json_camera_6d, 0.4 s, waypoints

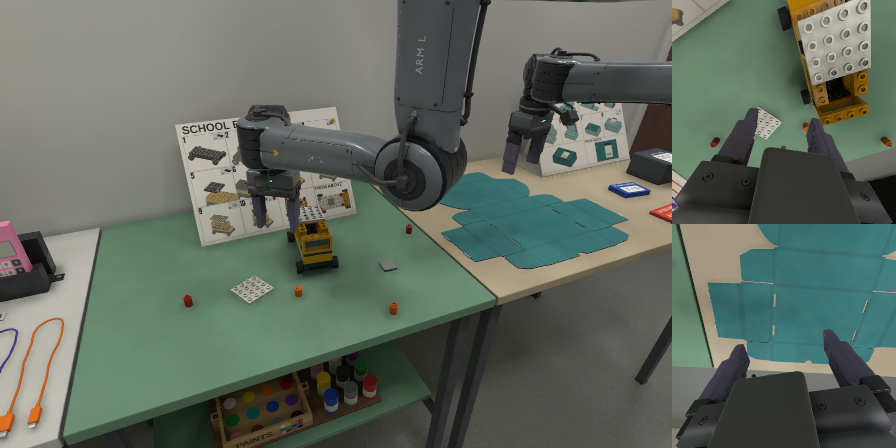R 445 -147 955, 0 86 51, 80 -31 51, 94. L -122 -3 834, 0 86 52, 97 13 -21, 62. Base. Camera 1332, 0 -86 -51
{"right": {"position": [0.445, -0.147, 0.955], "rotation": [-0.597, -0.411, 0.689, 0.802, -0.308, 0.512], "gripper": 0.094}, "left": {"position": [-0.122, -0.003, 0.834], "rotation": [0.249, -0.500, 0.829, 0.969, 0.126, -0.215], "gripper": 0.062}, "base": [0.000, 0.000, 0.000]}

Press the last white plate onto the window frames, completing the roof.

{"right": {"position": [0.445, -0.147, 0.955], "rotation": [-0.597, -0.411, 0.689, 0.802, -0.308, 0.511], "gripper": 0.094}, "left": {"position": [-0.176, 0.092, 0.808], "rotation": [0.668, -0.381, 0.639, 0.744, 0.343, -0.573], "gripper": 0.062}, "base": [0.000, 0.000, 0.000]}
